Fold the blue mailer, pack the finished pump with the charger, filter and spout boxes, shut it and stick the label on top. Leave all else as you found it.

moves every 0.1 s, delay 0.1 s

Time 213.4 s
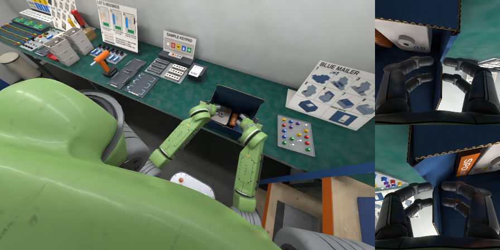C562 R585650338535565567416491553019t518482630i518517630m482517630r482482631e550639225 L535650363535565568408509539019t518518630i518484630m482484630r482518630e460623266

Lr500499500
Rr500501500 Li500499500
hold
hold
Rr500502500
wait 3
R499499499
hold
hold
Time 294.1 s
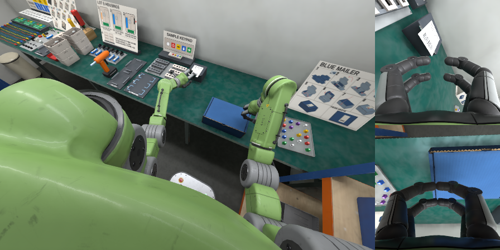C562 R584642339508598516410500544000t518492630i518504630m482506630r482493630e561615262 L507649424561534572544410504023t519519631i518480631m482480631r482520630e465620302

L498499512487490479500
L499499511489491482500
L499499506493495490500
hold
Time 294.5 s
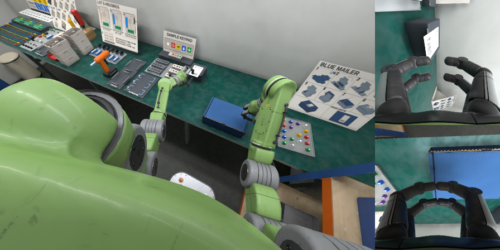C562 R584642339508598516410500544000t518492630i518504630m482506630r482493630e561615262 L506649430560529575514404526023t519519631i518480631m482480631r482520630e465618307

hold
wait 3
L501499499
L501498498
hold
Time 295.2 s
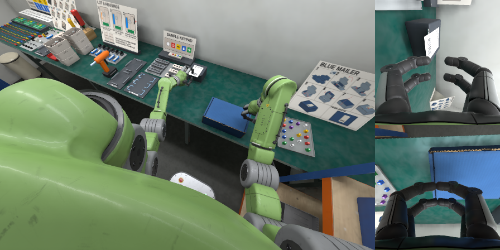C562 R584642339508598516410500544000t518492630i518504630m482506630r482493630e561615262 L506649430560529574514405527023t519519631i518480631m482480631r482520630e465618307

Ri500499499
Rt500501500
hold
Ri500498499m500498499 L502505503
Rt500501499 L504515510
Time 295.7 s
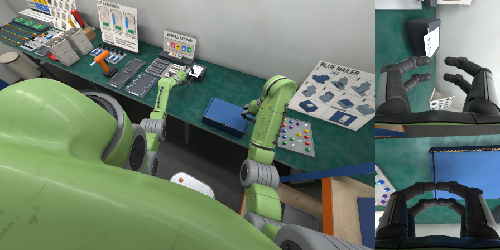C562 R584642339508598516410500544000t518492630i518505630m482506630r482493630e561615262 L506649430560529575514405527023t519519631i518480631m482480631r482520630e465618307

L506523516
L508526520
L509522519500500500500
L508512515
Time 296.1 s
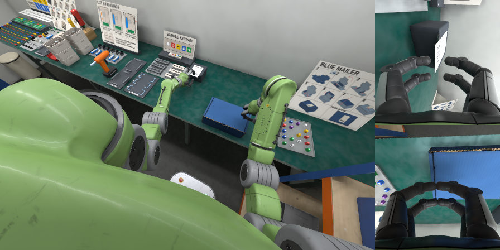C562 R584642339508598516410500544000t518492630i518505630m482506630r482493630e561615262 L510659438560529574514405527023t519519631i518480631m482480631r482520630e466618316

L508504512
L508500510
L506500507
Rt500502500 L503499503
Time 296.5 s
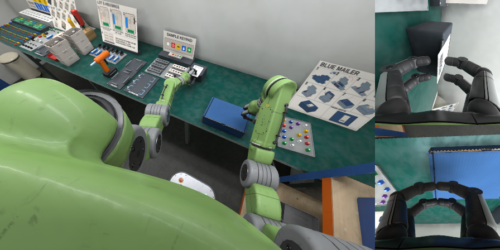C562 R584642339508598516410500544000t518492630i518505630m482506630r482493630e561615262 L513662444560529574513405526023t519519631i518480631m482480631r482520630e468616325

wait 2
Ri500497499
hold
Rt500501499 Lt500496500i500503500m500503500r500497500
Lt500494500i500505500m500505500r500495500
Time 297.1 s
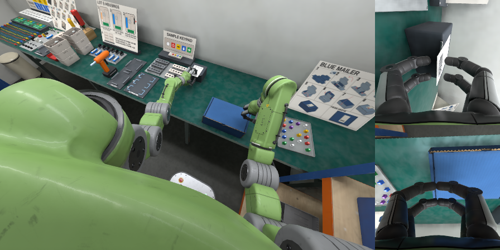C562 R584642339508598516410500544000t518492630i518505630m482506630r482493630e561615262 L513662445560529574514405527023t519519631i518480631m482480631r482520630e468615326

Li500505500m500505500
Lt500497500i500505500m500505500r500495500
Lt500498500i500505500m500505500r500495500
Lt500498500i500505500m500505500r500495500
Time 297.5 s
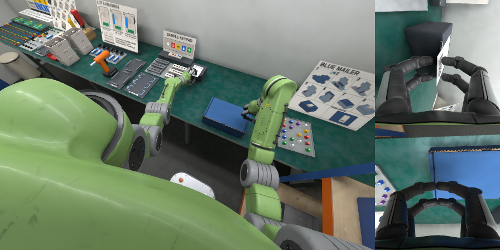C562 R584642339508598516410500544000t518492630i518505630m482506630r482493630e561615262 L513662445560529574514405527013t519514631i518485631m482485631r482515630e468615326

Lt500497500i500505500m500505500r500495500
Lt500501500i500505500m500505500r500495500
Li500505500m500505500r500495500
Li500505500m500505500r500498500
